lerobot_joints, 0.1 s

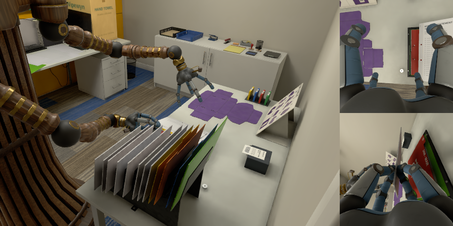R joints -22 48 -102 71 -39 -93 -35, 585 348 135, 98 20 1, -10 53 -84, 3, tips 0 -11 178, 12 1 178, 2 11 178, -11 -1 177. L joints 85 63 -82 99 58 -69 132, 721 608 238, 54 0 -84, 44 -86 28, 195, tips 0 110 179, 110 0 179, 0 -110 179, -110 0 179. Torso joints 400. Base. Camera 988 -654 896, -27 81 -53, 93 35 6
{"right_j1.pos": -21.6, "right_j2.pos": 47.8, "right_j3.pos": -101.9, "right_j4.pos": 70.6, "right_j5.pos": -38.5, "right_j6.pos": -92.9, "right_j7.pos": -35.4, "right_grip.pos": 1, "right_thumb_x.pos": 0.0, "right_thumb_y.pos": -11.1, "right_thumb_z.pos": 178.2, "right_index_x.pos": 11.7, "right_index_y.pos": 1.1, "right_index_z.pos": 178.0, "right_middle_x.pos": 1.9, "right_middle_y.pos": 11.2, "right_middle_z.pos": 177.9, "right_ring_x.pos": -10.5, "right_ring_y.pos": -1.0, "right_ring_z.pos": 177.1, "left_j1.pos": 85.0, "left_j2.pos": 63.2, "left_j3.pos": -82.5, "left_j4.pos": 99.4, "left_j5.pos": 58.2, "left_j6.pos": -68.7, "left_j7.pos": 131.8, "left_grip.pos": 100, "left_thumb_x.pos": 0.0, "left_thumb_y.pos": 109.5, "left_thumb_z.pos": 178.9, "left_index_x.pos": 109.8, "left_index_y.pos": 0.0, "left_index_z.pos": 178.8, "left_middle_x.pos": 0.0, "left_middle_y.pos": -109.8, "left_middle_z.pos": 178.8, "left_ring_x.pos": -109.8, "left_ring_y.pos": 0.0, "left_ring_z.pos": 178.8, "t1.pos": 399.9, "forward.pos": 0.0, "left.pos": 0.0, "turn_left.pos": 0.0}

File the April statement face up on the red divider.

{"right_j1.pos": -21.7, "right_j2.pos": 47.8, "right_j3.pos": -102.0, "right_j4.pos": 70.3, "right_j5.pos": -38.9, "right_j6.pos": -93.0, "right_j7.pos": -35.1, "right_grip.pos": 0, "right_thumb_x.pos": 3.0, "right_thumb_y.pos": 12.9, "right_thumb_z.pos": 161.2, "right_index_x.pos": -23.3, "right_index_y.pos": -8.9, "right_index_z.pos": 151.0, "right_middle_x.pos": -4.6, "right_middle_y.pos": -20.7, "right_middle_z.pos": 154.3, "right_ring_x.pos": 17.5, "right_ring_y.pos": 8.1, "right_ring_z.pos": 157.1, "left_j1.pos": 85.0, "left_j2.pos": 63.2, "left_j3.pos": -82.5, "left_j4.pos": 99.4, "left_j5.pos": 58.2, "left_j6.pos": -68.7, "left_j7.pos": 131.8, "left_grip.pos": 100, "left_thumb_x.pos": 0.0, "left_thumb_y.pos": 109.8, "left_thumb_z.pos": 178.8, "left_index_x.pos": 109.9, "left_index_y.pos": 0.0, "left_index_z.pos": 178.8, "left_middle_x.pos": 0.0, "left_middle_y.pos": -109.9, "left_middle_z.pos": 178.8, "left_ring_x.pos": -109.9, "left_ring_y.pos": 0.0, "left_ring_z.pos": 178.8, "t1.pos": 400.0, "forward.pos": 0.0, "left.pos": 0.0, "turn_left.pos": 0.0}
